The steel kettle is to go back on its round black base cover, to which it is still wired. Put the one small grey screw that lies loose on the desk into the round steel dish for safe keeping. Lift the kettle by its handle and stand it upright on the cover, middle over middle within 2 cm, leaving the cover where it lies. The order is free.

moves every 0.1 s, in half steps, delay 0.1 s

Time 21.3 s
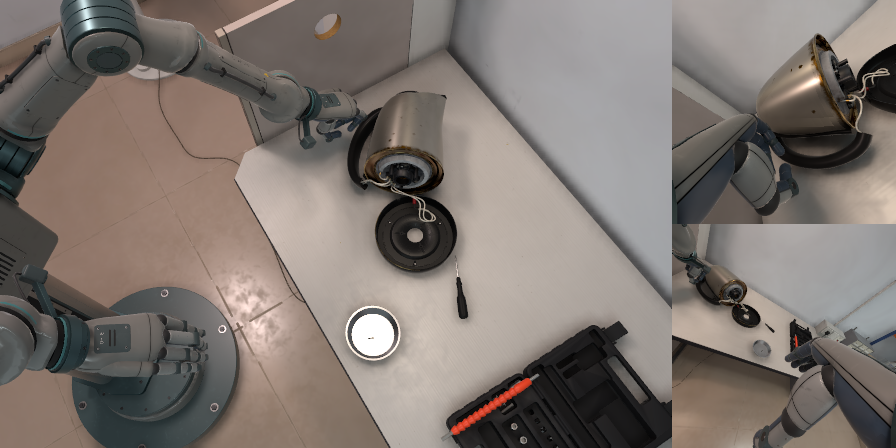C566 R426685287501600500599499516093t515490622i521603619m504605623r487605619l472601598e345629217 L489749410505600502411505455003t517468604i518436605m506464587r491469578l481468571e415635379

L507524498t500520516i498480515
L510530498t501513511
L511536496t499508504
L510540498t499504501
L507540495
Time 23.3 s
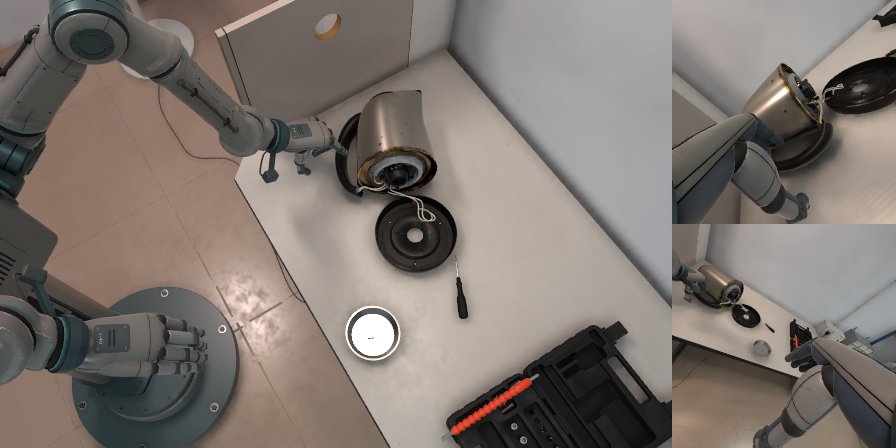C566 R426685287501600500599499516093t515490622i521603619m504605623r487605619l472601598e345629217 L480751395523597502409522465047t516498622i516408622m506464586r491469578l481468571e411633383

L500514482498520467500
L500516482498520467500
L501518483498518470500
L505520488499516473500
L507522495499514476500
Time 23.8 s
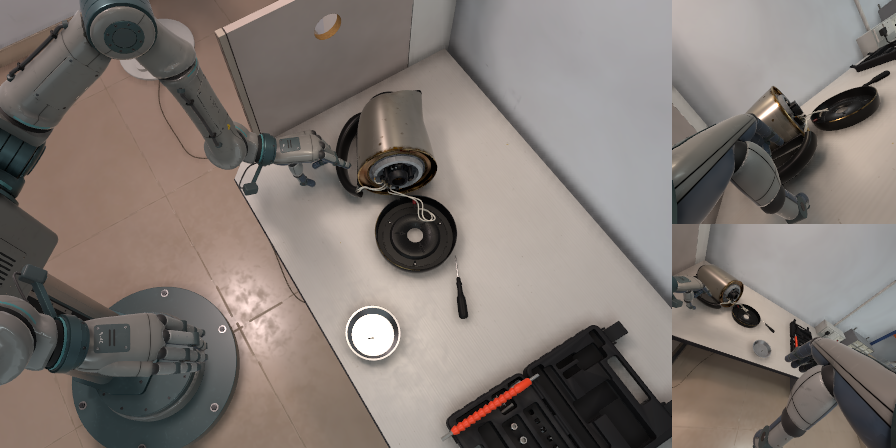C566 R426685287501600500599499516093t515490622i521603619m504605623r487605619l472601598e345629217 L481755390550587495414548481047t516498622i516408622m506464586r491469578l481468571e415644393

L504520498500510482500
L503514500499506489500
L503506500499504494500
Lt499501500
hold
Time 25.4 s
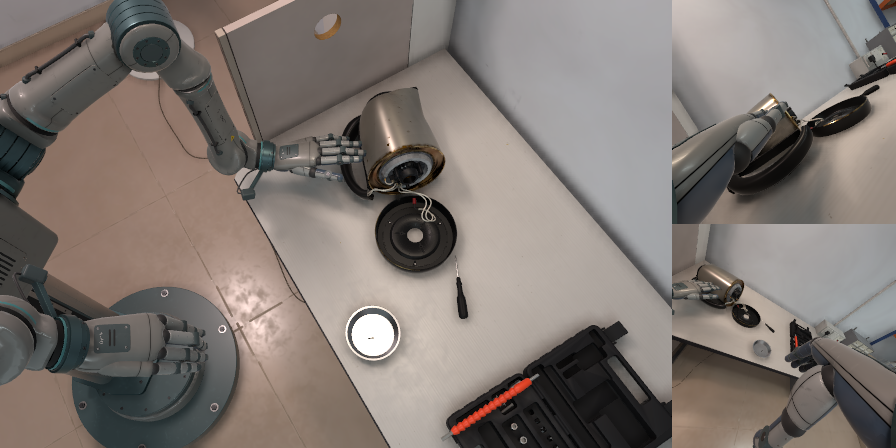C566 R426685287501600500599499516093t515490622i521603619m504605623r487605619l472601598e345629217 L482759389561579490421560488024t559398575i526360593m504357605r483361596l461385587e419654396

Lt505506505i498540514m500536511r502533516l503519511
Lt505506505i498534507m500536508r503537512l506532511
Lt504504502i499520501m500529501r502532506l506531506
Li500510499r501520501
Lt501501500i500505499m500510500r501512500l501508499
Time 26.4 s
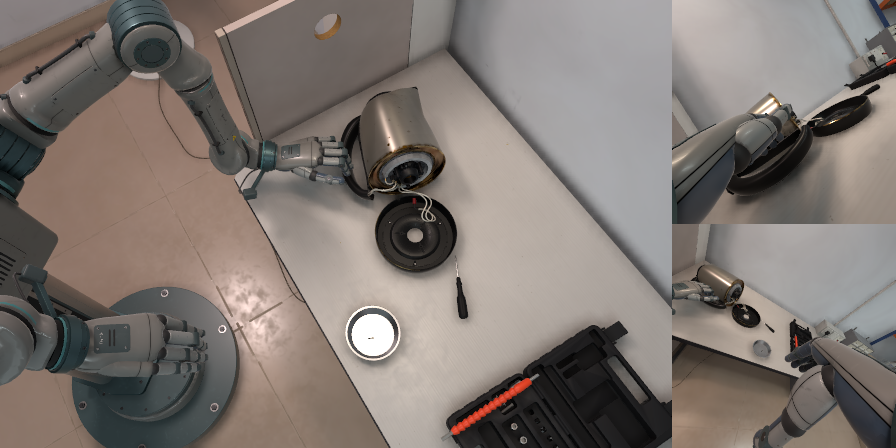C566 R426685287501600500599499516093t515490622i521603619m504605623r487605619l472601598e345629217 L484759389561579490421560488000t564404579i524411610m504407616r487413611l467423596e419655396

L525534505
L522536502
L516534500
L510528500
L507520501
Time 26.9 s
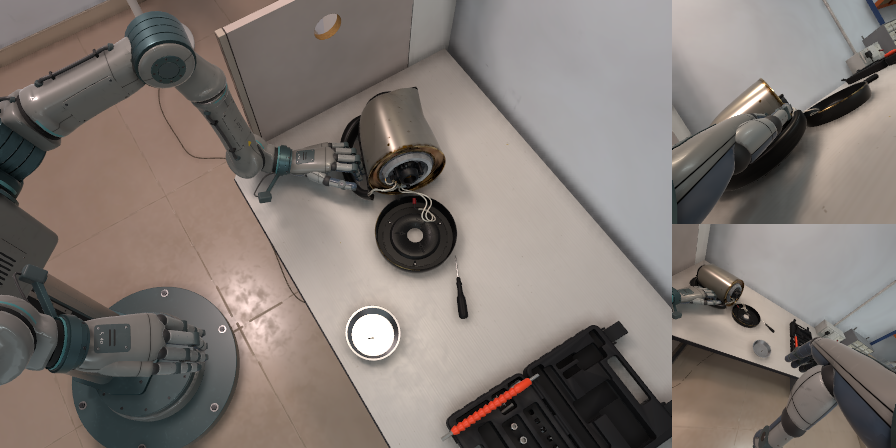C566 R426685287501600500599499516093t515490622i521603619m504605623r487605619l472601598e345629217 L489768390561579489421560490000t564404579i524411610m504408616r487413611l467422596e422664396

L506516499l500502500
L504512501m500498499l500503500
Ll500504500
hold
Lm500497500l500505500
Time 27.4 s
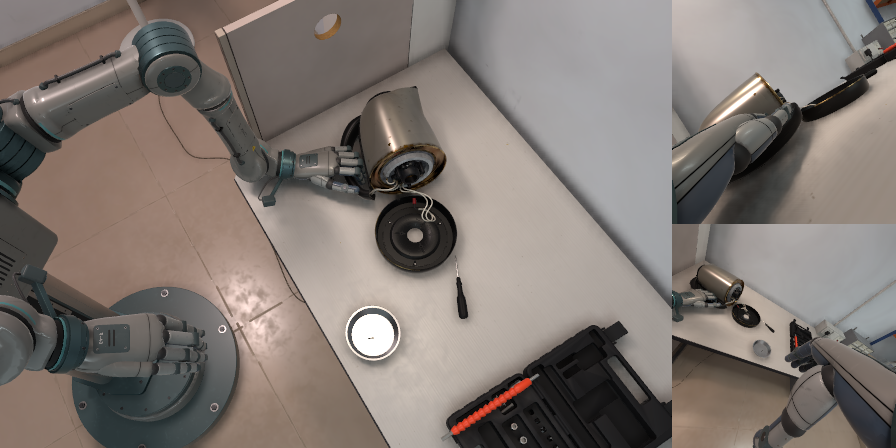C566 R426685287501600500599499516093t515490622i521603619m504605623r487605619l472601598e345629217 L491771390561578489421561490000t564404579i524411610m505409616r487413611l467421596e423668395

hold
Li499515497m500500501r501516497l500503500
Lm500501500
Li500499500r501516496
L500504500497500503500i500504499m500505499r500503499l500504500
Li500505499m500506499r500504499l500505500
Lt498499500m500507499r500505498
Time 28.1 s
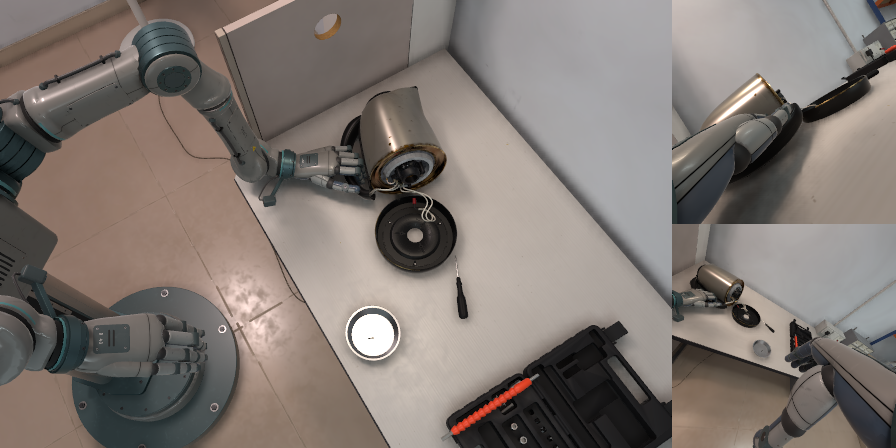C566 R426685287501600500599499516093t515490622i521603619m504605623r487605619l472601598e345629217 L491771390562578489422561490000t564404579i523414609m505412616r487425608l468422596e423668395

L497506500t496498500i500507499m500508498r500506498l500505499
Lt495498499i500508498m500509498r500507498l500506499
Lt496498499i499509498m500509497r500507497
Lt496498499m500508497r500507497l500506499
Lt496498499
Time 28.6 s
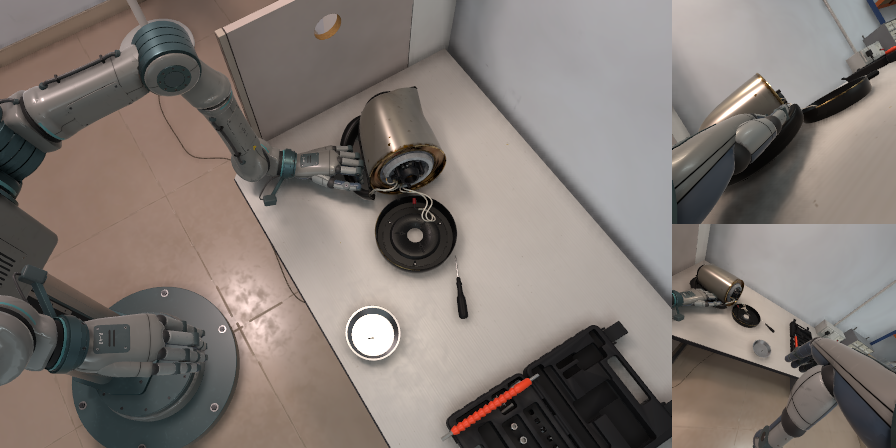C566 R426685287501600500599499516093t515490622i521603619m504605623r487605619l472601598e345629217 L491771390562578489421561490000t559402579i523418608m505424613r487428607l468425596e423667395

Li500507498m500505498
Lm500505498
L494508501t498500500
L494506501m500505498
L494504501
hold
L497502500m499505497
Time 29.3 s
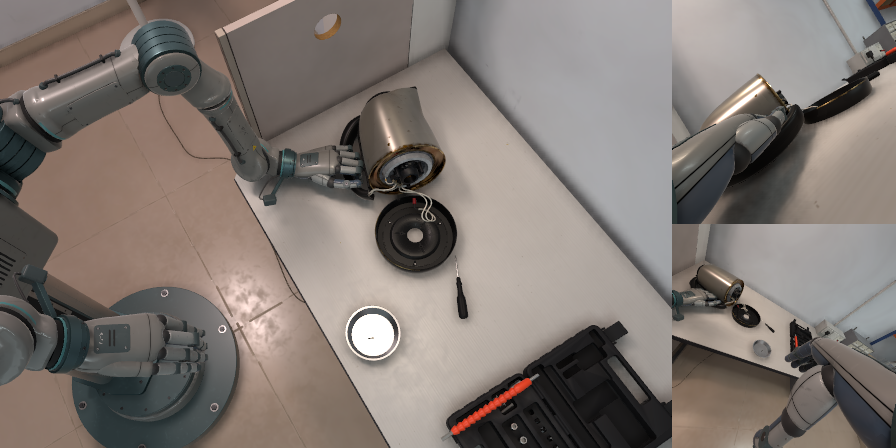C566 R426685287501600500599499516093t515490622i521603619m504605623r487605619l472601598e345629217 L491770390562577488422562490000t554400578i523420608m505429611r487430606l468427596e423667395

L497498500
L497496500
L497496500m500505497r501504498
L499494502
L500492503m500505497r500504498
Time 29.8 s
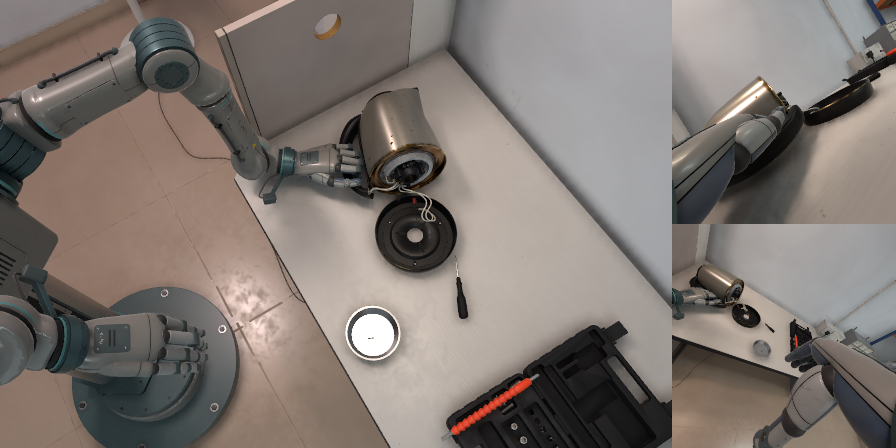C566 R426685287501600500599499516093t515490622i521603619m504605623r487605619l472601598e345629217 L491769390562578488421561490000t554400578i523421608m505431610r488432605l468428596e422666395

L502492501i500505498r500504498
L502490501m500505497r500504498
L502490501i500505498
L502488501m500504497r500504498l501502499
L502490501i500505498m500504497e494488508
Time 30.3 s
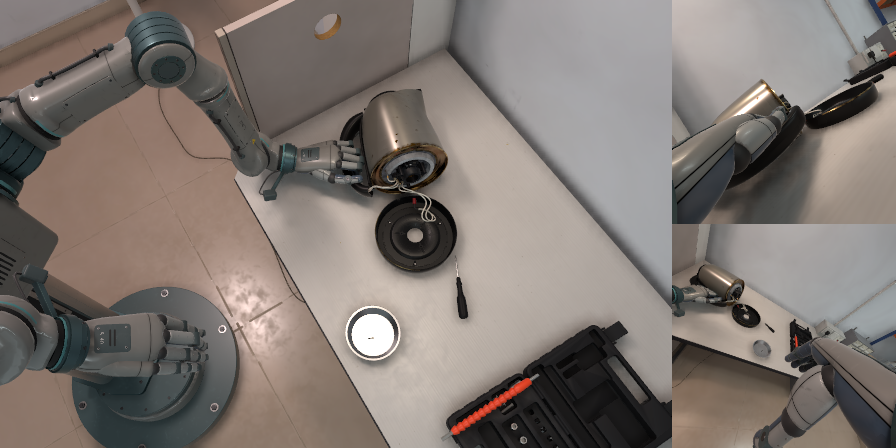C566 R426685287501600500599499516093t515490622i521603619m504605623r487605619l472601598e345629217 L492766391561578488421560490000t554400578i523425606m505435608r488435604l468430595e422663396

L503490500m500504497r500504498l501502499
L503490500i500505498m500504497l500502499
L502492501m500504497r501504498
L502492501i500504498m500504497r501503498l500502499
L502492501i500504498m500504497r500503498
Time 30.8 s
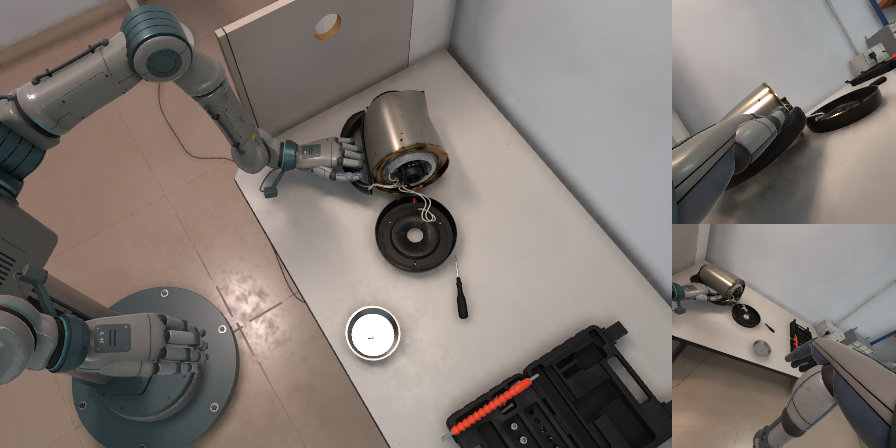C566 R426685287501600500599499516093t515490622i521603619m504605623r487605619l472601598e345629217 L493764391561578488421560489000t554400578i523429605m505439606r488439602l469432594e421661397

L502490501i500504498m500504497r500503498l500502499
L502490501i499504498m500504497r500503498l500502499
L503492500i499504498m500504497r500503497
L503492500i500504498m500504496r500503497l500502499
L503490500i500504498r500503497
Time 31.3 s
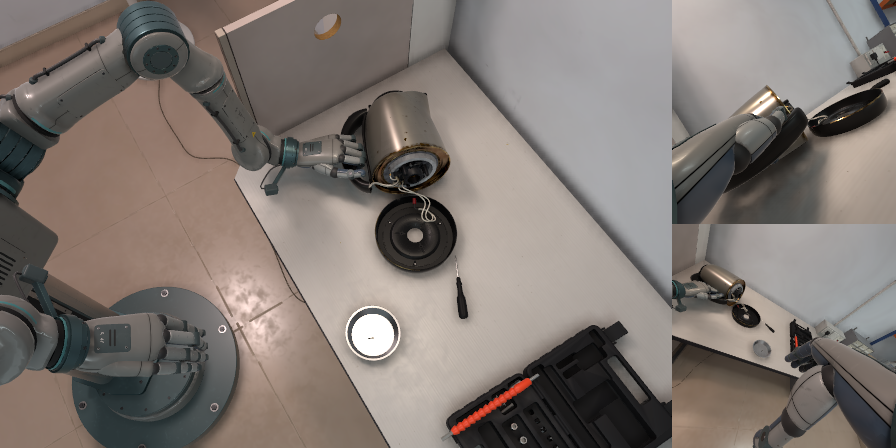C566 R426685287501600500599499516093t515490622i521603619m504605623r487605619l472601598e345629217 L494762392561578488421560489000t554400578i522432603m505442603r488442600l469435592e420659397

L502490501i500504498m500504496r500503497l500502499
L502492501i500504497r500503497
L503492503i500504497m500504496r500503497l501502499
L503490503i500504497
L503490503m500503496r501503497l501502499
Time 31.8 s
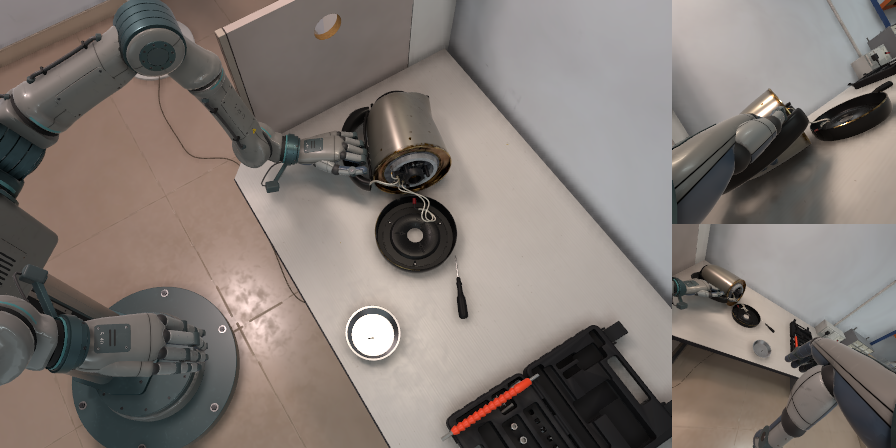C566 R426685287501600500599499516093t515490622i521603619m504605623r487605619l472601598e345629217 L494759392561578488421560489000t554400578i522436601m505446600r488445597l469437591e420657397

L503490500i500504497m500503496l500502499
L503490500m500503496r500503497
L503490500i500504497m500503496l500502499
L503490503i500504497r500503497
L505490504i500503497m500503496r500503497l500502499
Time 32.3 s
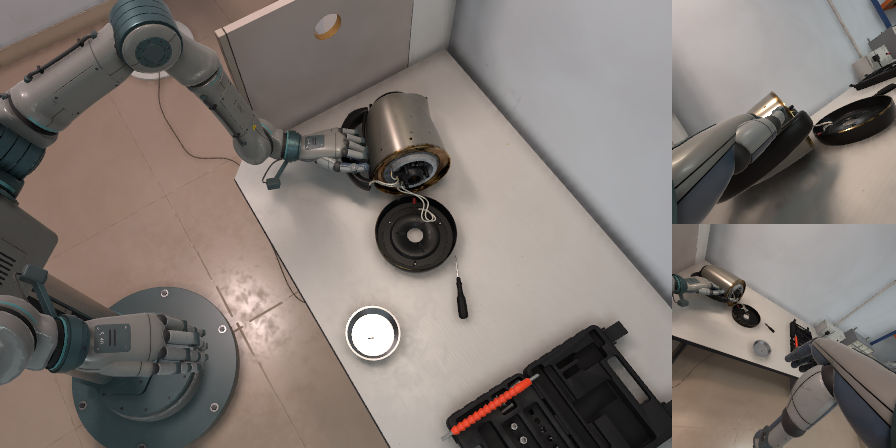C566 R426685287501600500599499516093t515490622i521603619m504605623r487605619l472601598e345629217 L495757392561578488421560489000t554400578i522440598m505448597r488448595l470440590e419655397

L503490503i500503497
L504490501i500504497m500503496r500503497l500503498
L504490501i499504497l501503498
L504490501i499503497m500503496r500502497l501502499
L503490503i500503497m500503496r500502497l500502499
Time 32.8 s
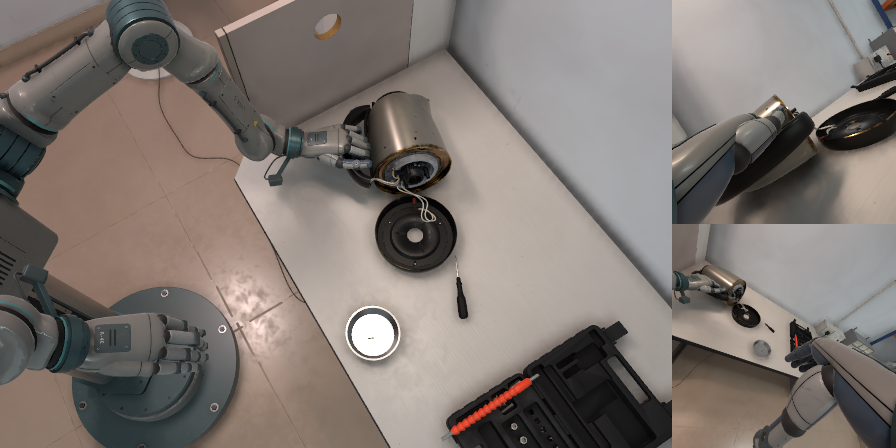C566 R426685287501600500599499516093t515490622i521603619m504605623r487605619l472601598e345629217 L497754393561578488421560490000t554400578i522444595m505451594r489451592l470444588e418653397

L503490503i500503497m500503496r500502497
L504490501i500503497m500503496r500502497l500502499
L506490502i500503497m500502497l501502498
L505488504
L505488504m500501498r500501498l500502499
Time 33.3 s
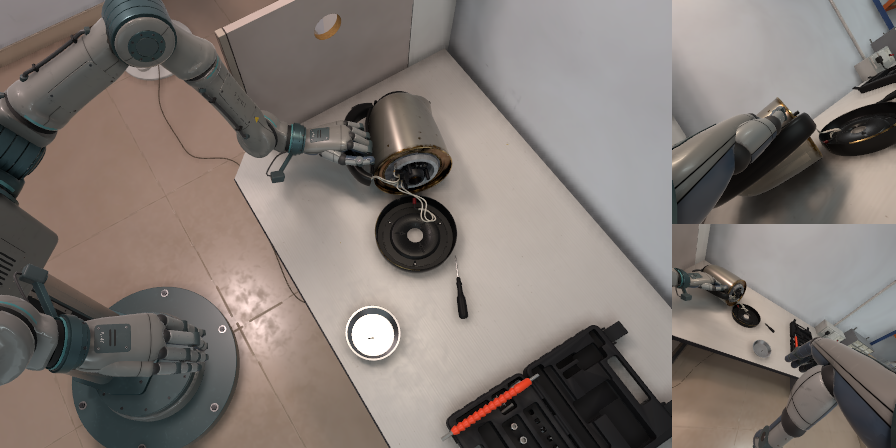C566 R426685287501600500599499516093t515490622i521603619m504605623r487605619l472601598e345629217 L498752394561578488421560490000t554400578i522447592m505454591r488453589l471446586e418652397

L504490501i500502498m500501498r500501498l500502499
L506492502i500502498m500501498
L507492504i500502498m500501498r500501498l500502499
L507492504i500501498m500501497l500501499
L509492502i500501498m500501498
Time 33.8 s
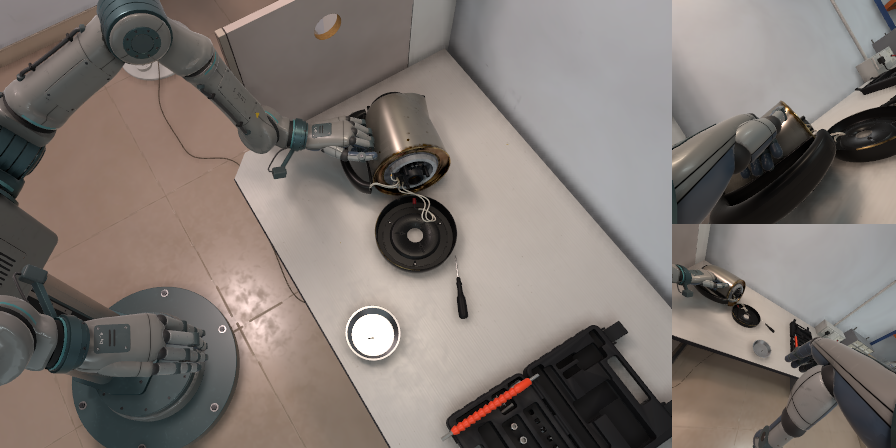C566 R426685287501600500599499516093t515490622i521603619m504605623r487605619l472601598e345629217 L500749394561578488421560490000t554400578i522450589m505456588r488454586l471449585e417650396

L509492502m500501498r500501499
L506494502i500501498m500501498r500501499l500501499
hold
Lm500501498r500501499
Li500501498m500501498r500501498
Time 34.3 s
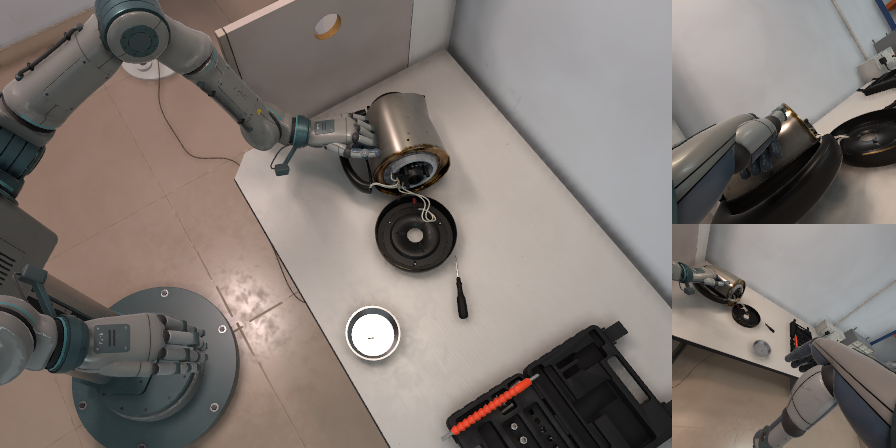C566 R426685287501600500599499516093t515490622i521603619m504605623r487605619l472601598e345629217 L501748395561578488421560490000t554400578i522451586m505458584r488455585l471450583e416649396

hold
L500500500t501500500i500499502m500498503r500498503l500499501
L498502499t505501501i500486515m500483521r500487516l499491507
L494502498t507503501i501469523m500460532r499472524l497480512
L488502495t508504501i501469519m500454527r498467521l497477511
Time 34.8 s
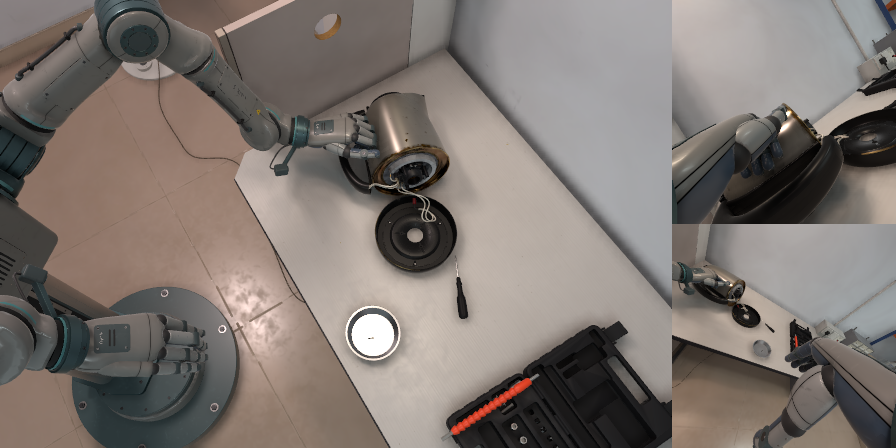C566 R426685287501600500599499516093t515490622i521603619m504605623r487605619l472601598e345629217 L500748395561578488421560489000t557401579i522445594m505451595r488449593l470445587e416649396

L485500496t506503501i501479509m500459514
L484502495i501486503m500475504r499486504l499491502
L483502496i501491501m500485500r499489502
L483502496m500492499
L483502496l500499500
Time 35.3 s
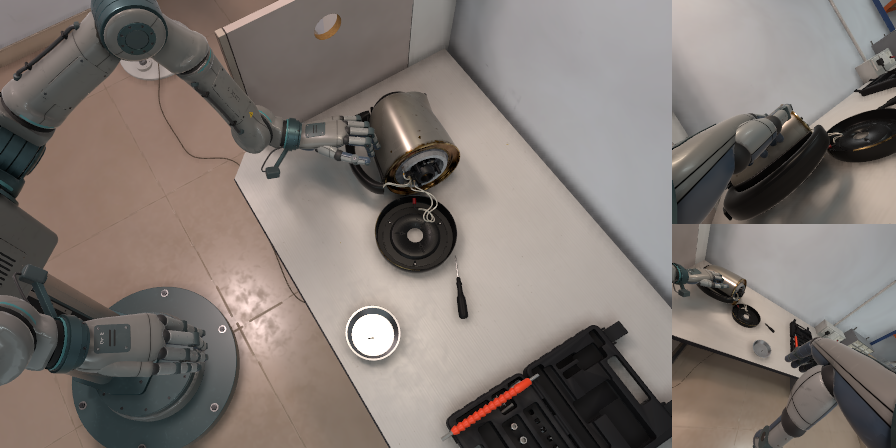C566 R426685287501600500599499516093t515490622i521603619m504605623r487605619l472601598e345629217 L496748394561579488421560490000t564404580i523413609m505403616r486416610l467424596e416648396

L484502495m499498500
L482504493m499500500
L482504493m500502501
L481506495m500502501e496500507
L481508495m500502501
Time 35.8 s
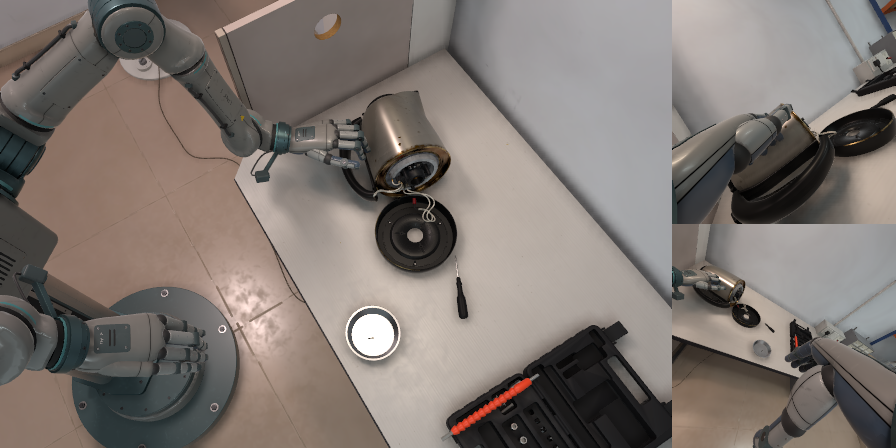C566 R426685287501600500599499516093t515490622i521603619m504605623r487605619l472601598e345629217 L491749392561578488421560490000t564404580i524411609m504404616r486413611l467424596e415647396

L479510494m500502500
L479512494
L479512494m500502500
L479514491
L479514491m500501500
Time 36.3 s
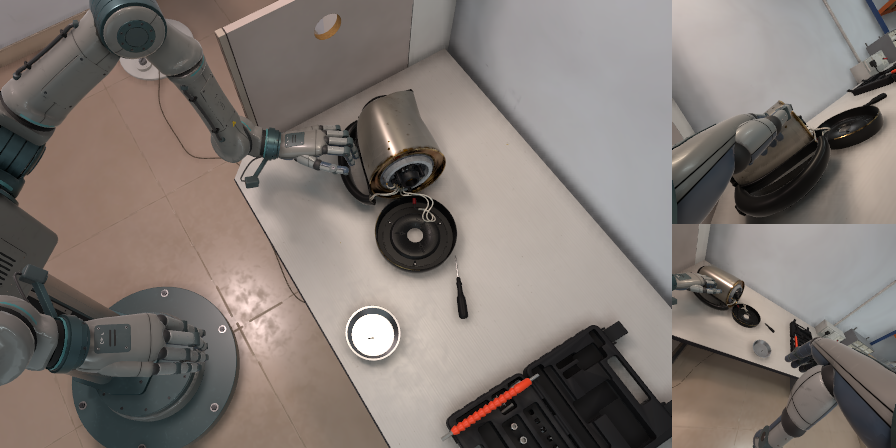C566 R426685287501600500599499516093t515490622i521603619m504605623r487605619l472601598e345629217 L485751390561579488421560490000t564404580i524411609m505406616r486413611l467424596e415647397

L479514494
L479514494
L482516493
L488516495
L493518496
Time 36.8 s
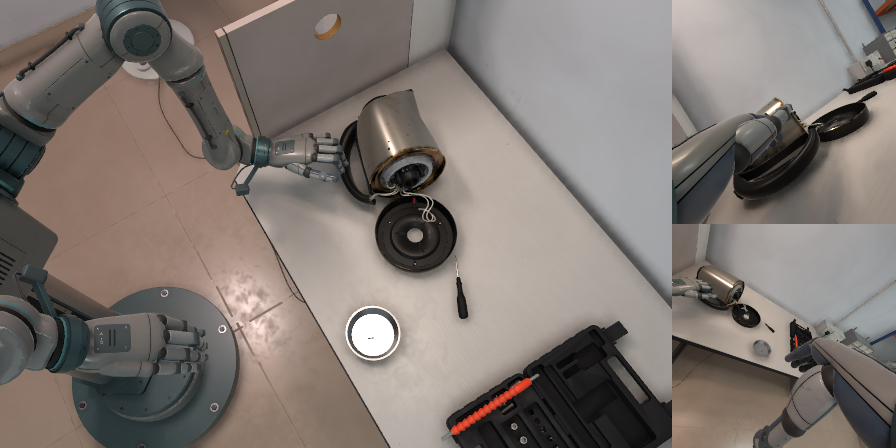C566 R426685287501600500599499516093t515490622i521603619m504605623r487605619l472601598e345629217 L480755388561579488421560490000t564404580i524411609m505407616r486413611l467424596e416650398

L498514499
L500510500
hold
hold
hold
L508506496500498500500
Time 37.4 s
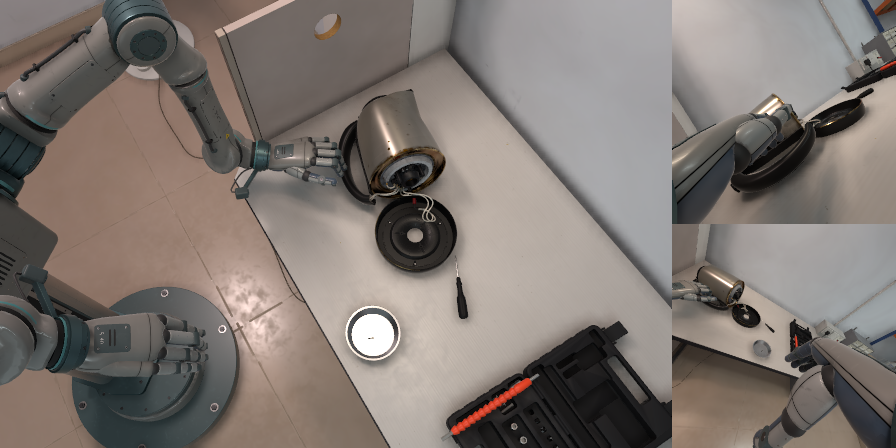C566 R426685287501600500599499516093t515490622i521603619m504605623r487605619l472601598e345629217 L480758388561579488421560490000t564404580i524411609m505407616r486413611l467424596e417653398

L518512494500494500500
L526518493500492500500
L533522491500492500500
L529528493500494500500
L523532498
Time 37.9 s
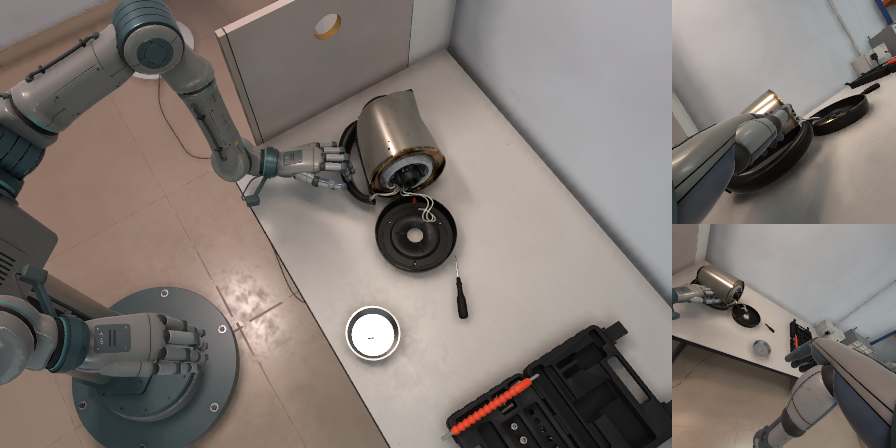C566 R426685287501600500599499516093t515490622i521603619m504605623r487605619l472601598e345629217 L485762387561578491421560485000t564404580i524411609m505407616r486413611l467424596e420657397

L517532501
L514528501
L510526500
L507524501
L506516499l499503500
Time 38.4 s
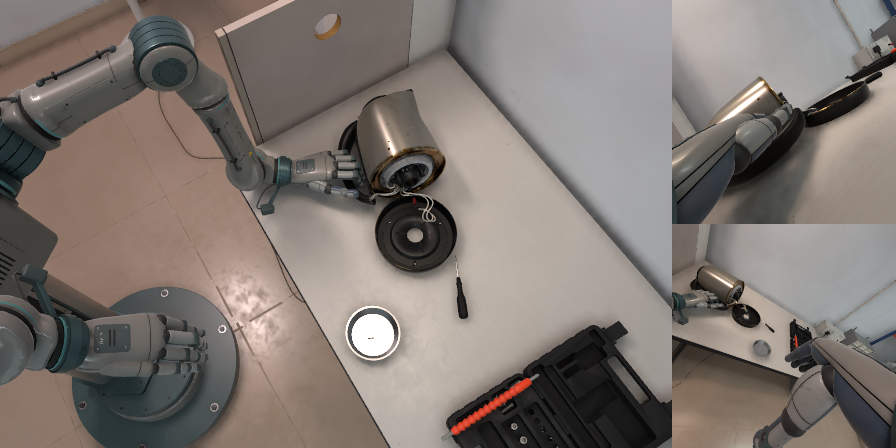C566 R426685287501600500599499516093t515490622i521603619m504605623r487605619l472601598e345629217 L490769387562578492421560485000t564404580i524411609m505407616r486413611l468421596e423665395

L503512500l499504500
Ll499505500
hold
Ll500506499
hold
Li499516498r501516497l500505500
Ll500503500
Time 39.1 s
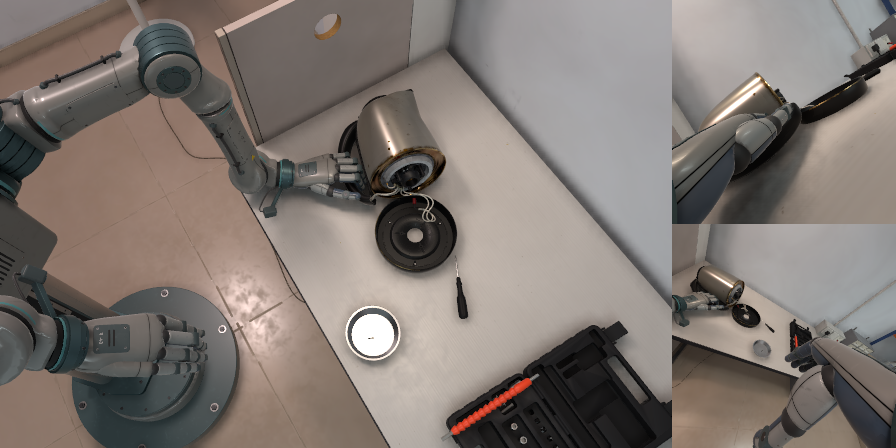C566 R426685287501600500599499516093t515490622i521603619m504605623r487605619l472601598e345629217 L491771386562578492422561485000t564404580i524411609m505408616r486413611l467421596e423668394

Li500500501r501516496
Li500504499m500505499r501504499l500504500
Lt499499500i500506499m500506499r501505499l500505500
Lt497499500m500508499r500506498
Lt496498499i500508498m500508498l500506499
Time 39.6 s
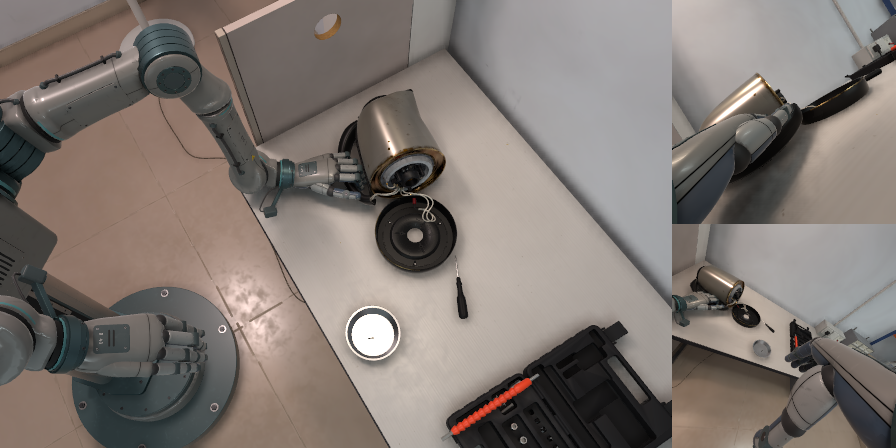C566 R426685287501600500599499516093t515490622i521603619m504605623r487605619l472601598e345629217 L491771386563578492422561485000t564404580i523415609m505414616r487424608l467422596e423668394

L497506500i499509498m500509497r500507498l501506499
Lt496498499m500509497r500507497l501506499
L497506500t495498499m500507497
L499508502i500508498m500506498
L499508502t496499499m500505498r501505498
